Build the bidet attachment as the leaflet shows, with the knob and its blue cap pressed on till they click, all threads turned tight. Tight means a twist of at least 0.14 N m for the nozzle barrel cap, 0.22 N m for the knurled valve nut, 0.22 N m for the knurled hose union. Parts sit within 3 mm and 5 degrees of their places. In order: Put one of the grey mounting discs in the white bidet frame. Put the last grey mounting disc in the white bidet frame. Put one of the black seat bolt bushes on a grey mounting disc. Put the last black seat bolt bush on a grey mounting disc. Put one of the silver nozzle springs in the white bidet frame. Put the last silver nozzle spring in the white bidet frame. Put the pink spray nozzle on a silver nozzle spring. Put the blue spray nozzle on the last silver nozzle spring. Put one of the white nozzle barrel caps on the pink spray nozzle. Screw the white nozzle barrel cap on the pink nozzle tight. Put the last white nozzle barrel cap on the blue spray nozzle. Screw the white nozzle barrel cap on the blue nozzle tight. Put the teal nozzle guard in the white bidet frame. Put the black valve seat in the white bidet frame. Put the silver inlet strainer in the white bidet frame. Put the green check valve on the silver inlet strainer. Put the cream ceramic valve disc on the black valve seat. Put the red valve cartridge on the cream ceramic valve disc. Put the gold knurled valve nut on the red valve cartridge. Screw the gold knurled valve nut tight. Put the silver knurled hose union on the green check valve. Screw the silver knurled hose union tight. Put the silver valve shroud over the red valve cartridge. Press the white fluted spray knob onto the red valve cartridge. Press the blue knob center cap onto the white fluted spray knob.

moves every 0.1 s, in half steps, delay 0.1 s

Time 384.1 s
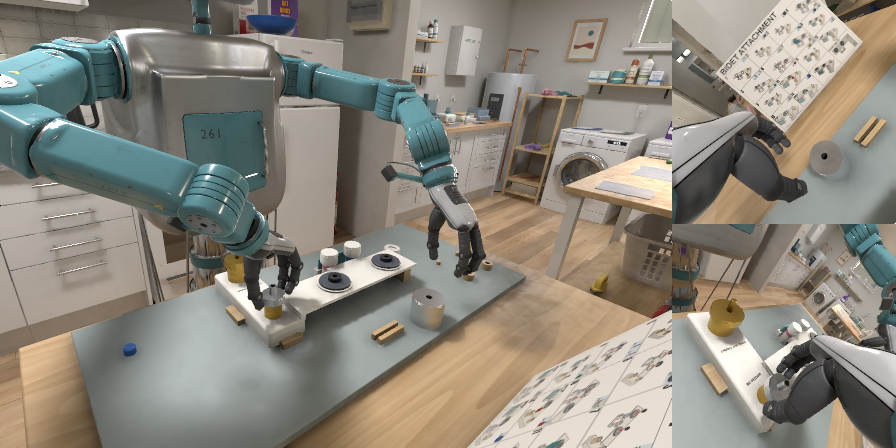C523 R479587378501600502557498582044t515517624i524577626m507577625e400518361 L555578397501600498449502586052t515487625i524420626m506420625e538517491

R501502501500394500500
R501500499497394500500
R499500499496392501500e604496564
R500500497496392501500
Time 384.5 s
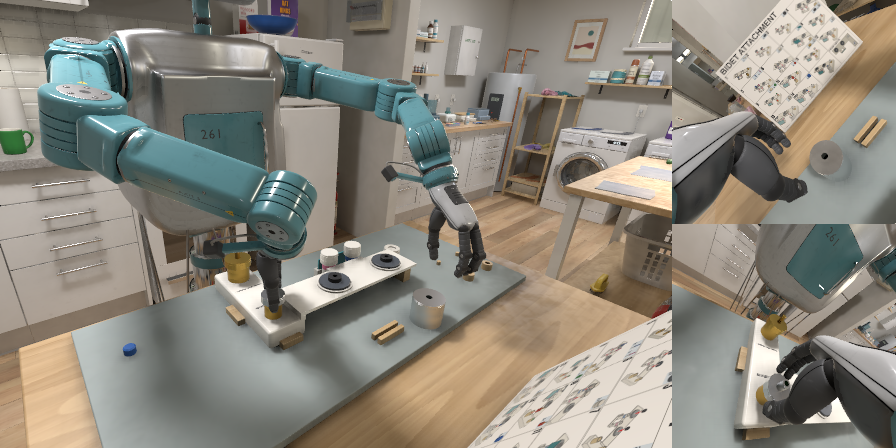C523 R479587379501600504482496598044t515517624i524577626m507577625e422522370 L555578397501600498449502586052t515487625i524420626m506420625e538517491

R501500499496394501500
R501500499496394501500e554488548
R501498496496412501500
R501500496497438500500
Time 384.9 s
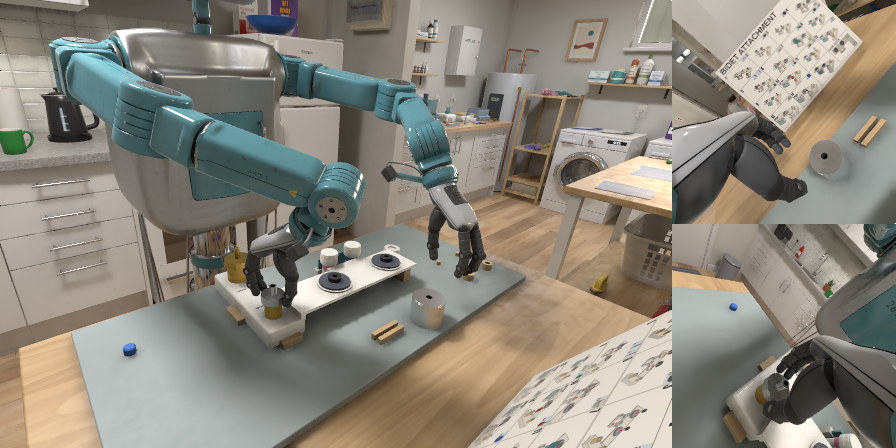C523 R479587379498600503413497548044t515517624i524577626m507577625e438520382 L555579397501600498449502586052t515487625i524420626m506420625e538517490

R500500497497466500500
hold
hold
hold
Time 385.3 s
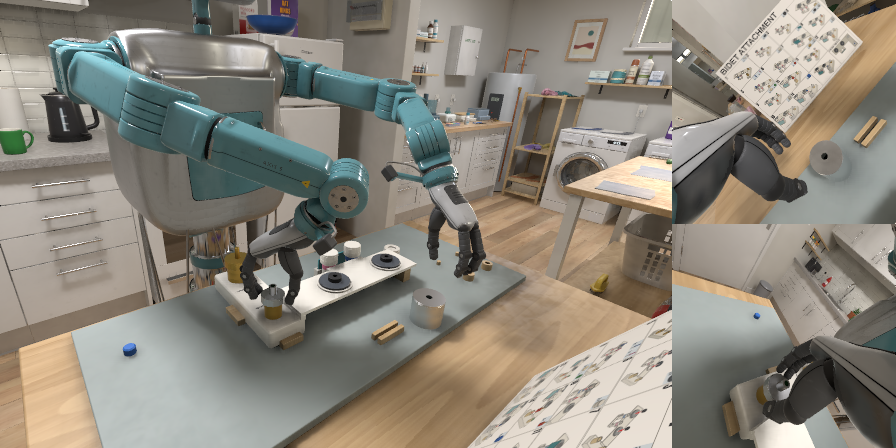C523 R479587378498600501404497529044t515517624i524577626m507577625e440519384 L555578397501600498449502586052t515487625i524420626m506420625e538517491

hold
Rt500505500i500494500m500495500
Rt500506500
Ri500494500m500495500
Rt500499500i500493500m500494500
Rt500499500i500496500
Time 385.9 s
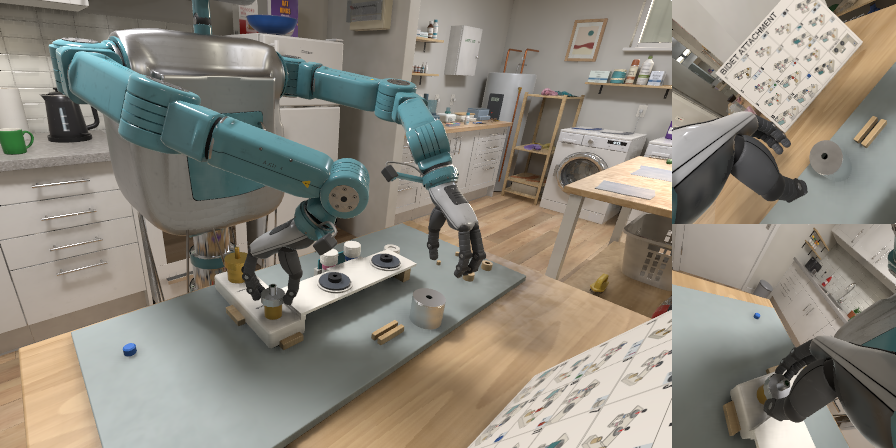C523 R479587378498600501404498529037t515520625i524572626m507573625e440519384 L555578397501600498449502586052t515487625i524420626m506420625e538517491

Rt500502499i499498499m499499499
Rt501508499i499497499m499499499
Rt501513498i499496499m499497499
R500500500500504500500i499494499m500496499
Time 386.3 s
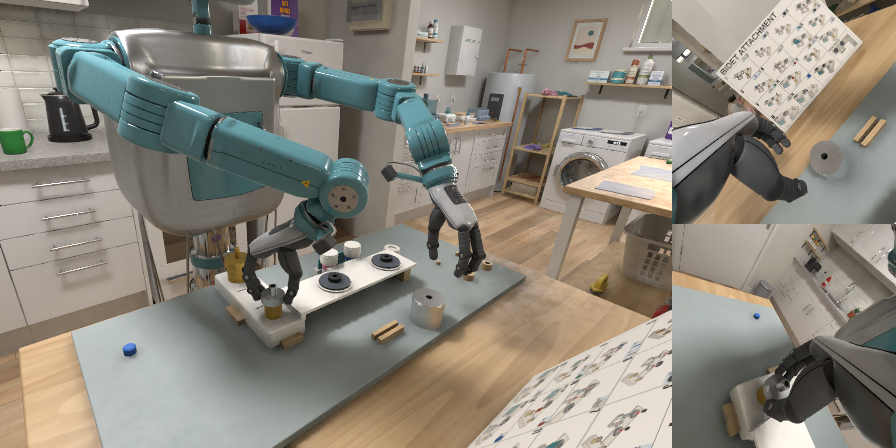C523 R479587378498600501404498529035t515520624i524570626m506570625e440519384 L555578397501600498449502586052t515487625i524420626m506420625e538517491

R500500500500516500500m500495498
R500500500500536500500t500511498i499493498
R499500501500558500500
R499500501500566500500t501511498e482502481
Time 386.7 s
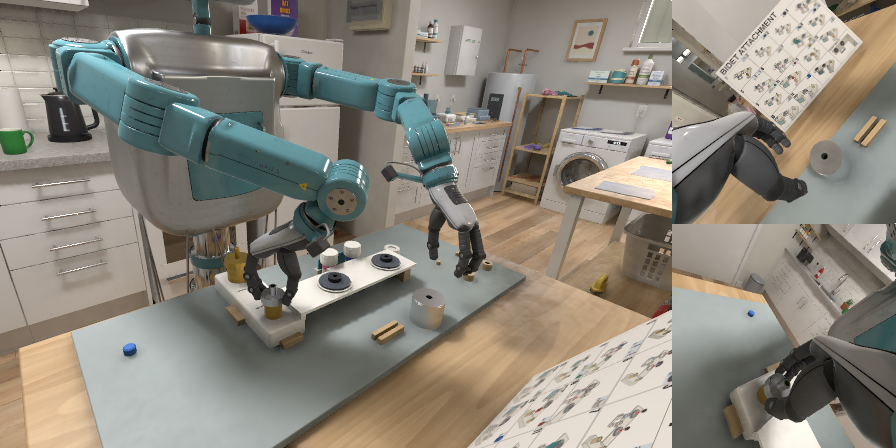C523 R479587378498600501409498542033t515522624i524570626m506570625e439520383 L555578397501600498449502586052t515487625i524420626m506420625e538517491

R501500501501554499500
R501498501501538499500
R501500501500532500500
R501500501500534500500
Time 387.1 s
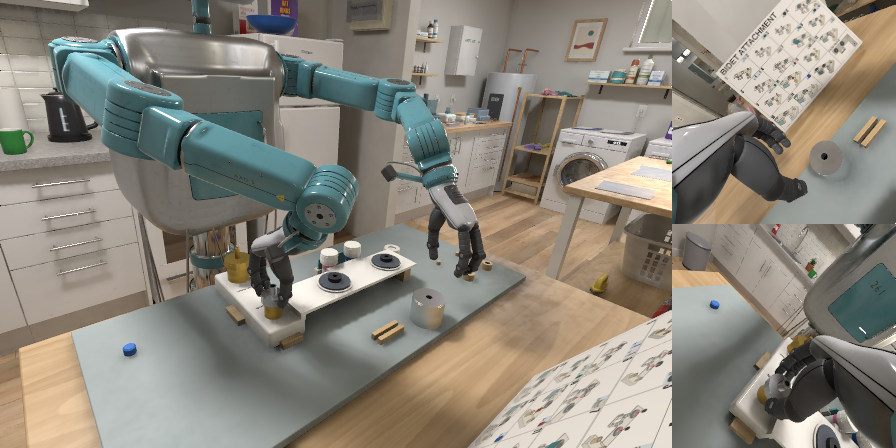C523 R479587378499600502433498574033t515522624i524569625m506570625e435520379 L555578397501600498449502586052t515487625i524420626m506420625e538517491

R500498500500534500500
R500500500501544499500
R500500500501568499500e441500457
R500500500500590500500
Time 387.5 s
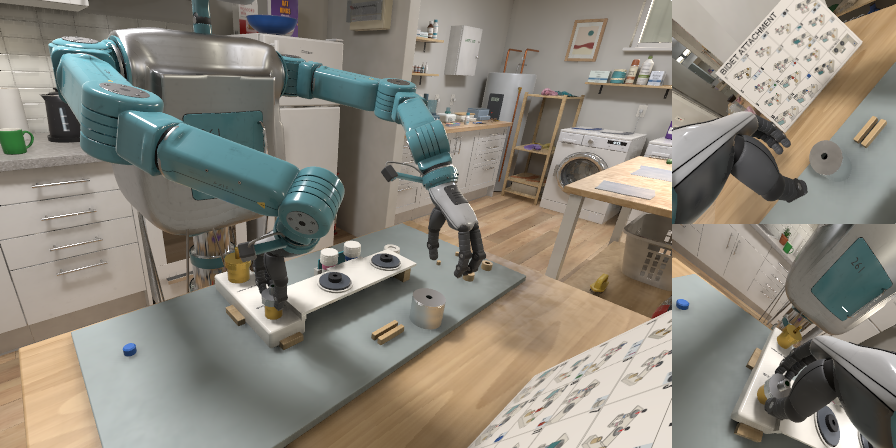C523 R479587378499600502456498590033t515522624i524569625m506570625e429521375 L555578397501600498449502586052t515487625i524420626m506420625e538517491

R500500500500598500500e405496448
R500500500501600499500
R500500500501602499500e399490462
R501500499501600499500
